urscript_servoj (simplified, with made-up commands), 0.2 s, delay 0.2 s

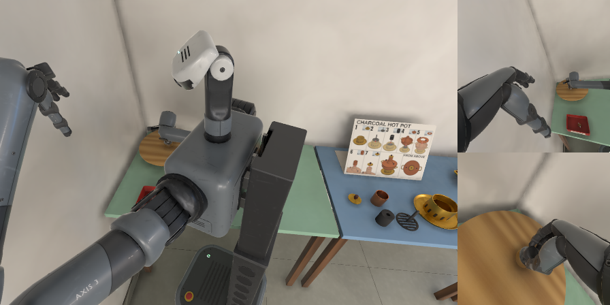R joints 1 30 -13 107 -5 -86 70, 519 -377 855, 0 0 -100, 63 -78 0, 25, tips 16 26 123, 25 68 125, 6 67 124, -13 42 57. L joints 37 96 26 129 131 -76 32, 361 151 1381, 0 -33 -94, -77 61 -21, 96, tips 17 13 122, 29 -106 123, 6 -107 125, -18 -107 121. Torso joints 696. Base. Camera -133 415 1678, 25 -69 -68, -92 -38 5
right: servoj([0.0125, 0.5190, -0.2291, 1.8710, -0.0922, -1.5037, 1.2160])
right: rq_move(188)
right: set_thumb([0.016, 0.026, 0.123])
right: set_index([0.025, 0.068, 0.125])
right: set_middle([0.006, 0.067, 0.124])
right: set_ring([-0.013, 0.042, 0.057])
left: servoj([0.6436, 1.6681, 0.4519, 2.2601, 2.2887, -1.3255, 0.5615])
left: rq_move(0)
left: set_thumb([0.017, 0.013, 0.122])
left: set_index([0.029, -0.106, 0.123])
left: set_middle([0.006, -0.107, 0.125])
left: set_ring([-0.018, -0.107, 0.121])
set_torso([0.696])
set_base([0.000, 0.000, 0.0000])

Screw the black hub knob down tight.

right: servoj([0.1966, 0.3343, -0.2036, 1.6458, -0.2889, -1.8575, 1.6414])
right: rq_move(227)
right: set_thumb([0.019, 0.045, 0.118])
right: set_index([0.024, 0.058, 0.122])
right: set_middle([0.006, 0.059, 0.121])
right: set_ring([-0.013, 0.042, 0.056])
left: servoj([0.6490, 1.6728, 0.4510, 2.2606, 2.2933, -1.3236, 0.5644])
set_base([0.000, 0.000, -0.0004])
